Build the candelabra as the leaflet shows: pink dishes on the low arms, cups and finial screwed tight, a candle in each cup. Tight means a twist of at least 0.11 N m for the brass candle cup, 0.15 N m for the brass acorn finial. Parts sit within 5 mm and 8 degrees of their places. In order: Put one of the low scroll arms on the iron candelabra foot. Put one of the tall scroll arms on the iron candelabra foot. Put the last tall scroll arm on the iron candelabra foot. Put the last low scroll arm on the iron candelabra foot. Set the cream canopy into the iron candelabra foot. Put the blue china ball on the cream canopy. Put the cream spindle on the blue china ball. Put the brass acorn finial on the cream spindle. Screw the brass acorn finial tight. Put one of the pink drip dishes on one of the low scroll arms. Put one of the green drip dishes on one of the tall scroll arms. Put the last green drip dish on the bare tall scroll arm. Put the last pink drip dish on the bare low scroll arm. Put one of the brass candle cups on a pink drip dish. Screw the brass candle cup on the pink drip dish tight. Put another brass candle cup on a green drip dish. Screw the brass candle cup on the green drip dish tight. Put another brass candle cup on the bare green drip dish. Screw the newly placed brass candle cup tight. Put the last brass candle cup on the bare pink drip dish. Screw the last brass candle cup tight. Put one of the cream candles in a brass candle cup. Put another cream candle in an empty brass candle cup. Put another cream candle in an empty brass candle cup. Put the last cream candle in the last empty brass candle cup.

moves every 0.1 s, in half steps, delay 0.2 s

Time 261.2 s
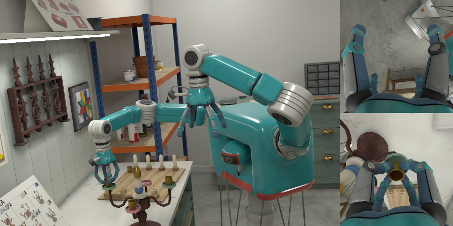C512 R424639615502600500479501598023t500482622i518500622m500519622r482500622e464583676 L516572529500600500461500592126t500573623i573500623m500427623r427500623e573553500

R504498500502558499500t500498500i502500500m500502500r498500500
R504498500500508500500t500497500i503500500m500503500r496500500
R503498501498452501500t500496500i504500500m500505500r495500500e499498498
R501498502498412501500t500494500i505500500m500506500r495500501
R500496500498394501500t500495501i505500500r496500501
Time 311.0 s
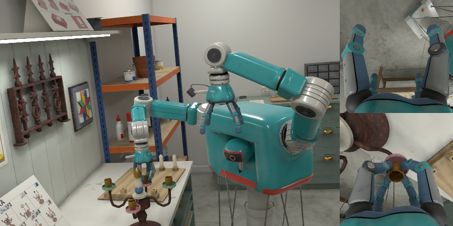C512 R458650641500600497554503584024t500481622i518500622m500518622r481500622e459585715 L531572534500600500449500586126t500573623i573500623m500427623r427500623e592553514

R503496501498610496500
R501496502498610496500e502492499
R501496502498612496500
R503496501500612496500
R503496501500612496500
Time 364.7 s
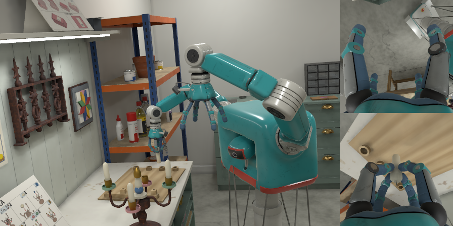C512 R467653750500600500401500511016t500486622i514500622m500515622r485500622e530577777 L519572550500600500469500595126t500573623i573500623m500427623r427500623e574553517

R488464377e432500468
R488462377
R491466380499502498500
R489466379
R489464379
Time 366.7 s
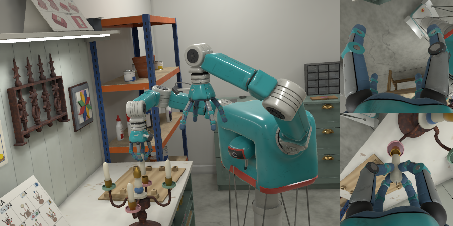C512 R457628642500600500401500513016t500486622i514500622m500515622r485500622e481573711 L519572549500600500469500595126t500573623i573500623m500427623r427500623e574553517

Ri486499493m499484491r516499492
R503498501i486498493m499484491r516498492
R506502499498502501500i486498493m499484491r516498492
R508504498496502500500i486498493m499484491r516498491
R506504499496500500500i486498493m499484491r516498491
R504504500i486498493m499484491r516498491
R504506498i486498493m499484491r516498491
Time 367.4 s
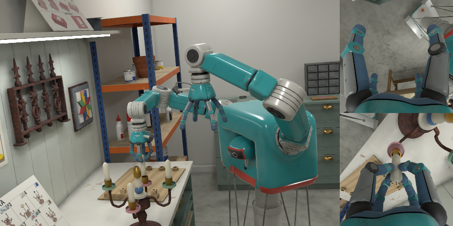C512 R458629642500600498401500514016t500486622i514500622m500515622r485500622e481574712 L519572549500600500469500595126t500573623i573500623m500427623r427500623e574553517

R502506499i486498492m499484491r516498491
R503506501i486498492m499484491r516498491
R503508501i486498492m499484491r516498491
R501508502i486498493m499484491r516498491
R500508500i486498493m499484491r516498491
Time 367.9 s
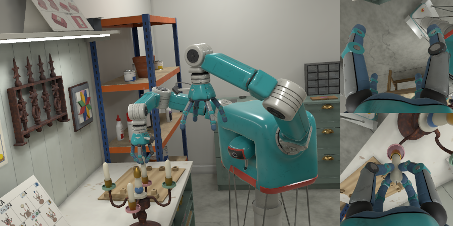C512 R458631641500600497401500514016t500486622i514500622m500515622r485500622e480575713 L519572549500600500469500595126t500573623i573500623m500427623r427500623e574553517

R502508499i486498493m499484491r516498491
R502508499i486498493m499484491r516498491
R503508501i486498493m499484491r516498491
R503506501t500506498i492499497m499491496r509499496
Rt500501500i499500500m500499500r501500500
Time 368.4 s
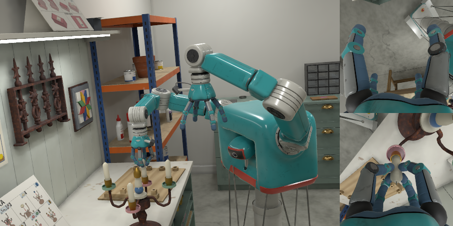C512 R458634641500600497401500514016t500486622i514500622m500515622r485500622e480577713 L519572549500600500469500595126t500573623i573500623m500427623r427500623e574553517

Rt500499500i501500500m500501500r499500500
Rt500497500i502500500m500502500r498500500
Rt500497499i503500499m500502499r498500499
hold
hold
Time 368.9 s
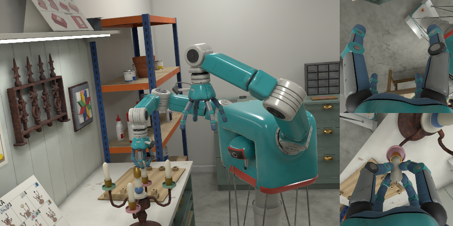C512 R458635641500600497401500514020t500483623i516500623m500517623r483500623e480577713 L519572549500600500469500595126t500573623i573500623m500427623r427500623e574553517

Rt500499501i502500501m500502501r498500501
Rt500498501i502500501m500502501
Ri502500501m500502501r498500501
Ri502500500
hold
Ri501500500
R501488502t500492500i508500500m500508500r492500500
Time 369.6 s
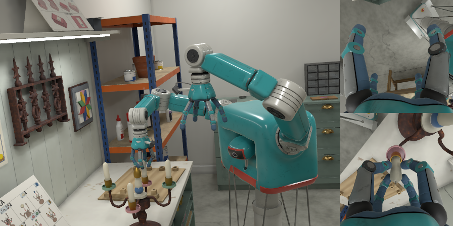C512 R458635641500600497401500514026t500480623i520500623m500520623r480500623e480577713 L519572549500600500469500595126t500573623i573500623m500427623r427500623e574553517

R503466501t500489500i510500500m500511500r489500500
R508440503
R521418512r494500500e515458513
R542418528e521452530
R572436548503500501500e525458552
R590454559504500500500e526468563
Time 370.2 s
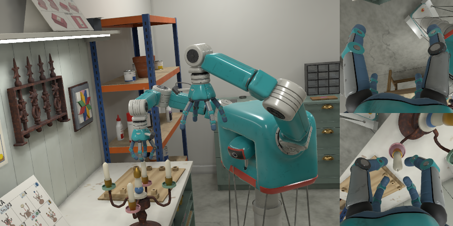C512 R460624642500600497401500514047t500469623i529500623m500530623r470500623e482572714 L519572549500600500469500595126t500573623i573500623m500427623r427500623e574553517

R590462559e528472562
R577468550502500499500
R558476539
R538484524
R516492510
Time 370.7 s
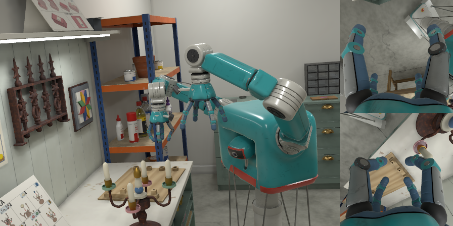C512 R481611656499600499401499514048t500469623i530500623m500531623r469500623e489563729 L519572550500600500469500595126t500573623i573500623m500427623r427500623e574553517

hold
R502496499502500499500
R502498499
hold
hold
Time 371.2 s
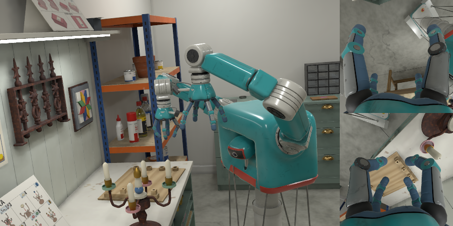C512 R485609659500600500401500514048t500469623i530500623m500531623r469500623e491561732 L519572549500600500469500595126t500573623i573500623m500427623r427500623e574553517

hold
hold
hold
hold
hold
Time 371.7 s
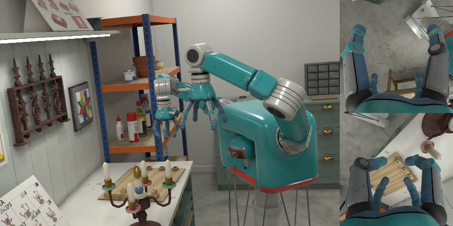C512 R485609659500600500401500514048t500469623i530500623m500531623r469500623e490561732 L519572549500600500469500595126t500573623i573500623m500427623r427500623e574553517

hold
hold
hold
